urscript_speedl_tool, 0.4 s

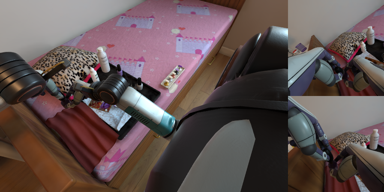R -283 424 284, -72 60 -34, -42 2 91, 4, tips 16 31 122, 16 67 123, 7 33 70, -7 29 64, -17 31 56. L -293 365 280, 6 99 15, 75 5 -66, 15, tips 15 -29 122, 23 -60 122, 6 -59 122, -8 -29 64, -17 -31 56. Camera 615, 0 81 59, 100 0 0

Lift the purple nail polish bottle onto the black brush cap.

speedl(in_tool([0.000, 0.000, 0.000, 0.00, 0.00, 0.00]), a=5) # right
rq_move(255) # right
set_thumb([0.000, 0.000, 0.000]) # right
set_index([0.000, 0.000, 0.000]) # right
set_middle([0.000, 0.000, 0.000]) # right
set_ring([0.000, 0.000, 0.000]) # right
set_little([0.000, 0.000, 0.000]) # right
speedl(in_tool([0.001, 0.000, 0.003, -0.01, 0.01, 0.00]), a=5) # left
rq_move(254) # left
set_thumb([0.000, 0.000, 0.000]) # left
set_index([0.000, 0.000, 0.000]) # left
set_middle([0.000, 0.000, 0.000]) # left
set_ring([0.000, 0.000, 0.000]) # left
set_little([0.000, 0.000, 0.000]) # left
